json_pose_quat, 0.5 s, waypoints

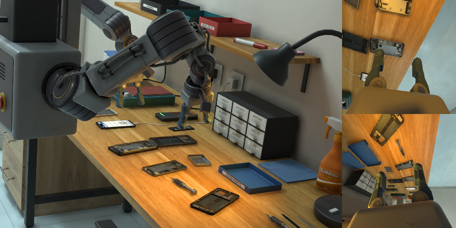R 384 -206 229, 19 21 -96, -98 12 -17, 60. L 385 130 176, 5 -19 -98, -100 -2 -4, 62. Base. Camera -491 -1335 688, 55 78 -30, 83 -55 11
{"right": {"position": [0.384, -0.206, 0.229], "rotation": [0.142, -0.665, 0.734, 0.011], "gripper": 0.060}, "left": {"position": [0.385, 0.130, 0.176], "rotation": [0.052, 0.708, -0.700, 0.083], "gripper": 0.062}, "base": [0.000, 0.000, 0.000]}

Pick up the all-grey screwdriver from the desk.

{"right": {"position": [0.398, -0.205, 0.218], "rotation": [0.314, -0.843, 0.437, 0.014], "gripper": 0.046}, "left": {"position": [0.402, 0.015, 0.145], "rotation": [0.148, 0.704, -0.673, 0.171], "gripper": 0.051}}
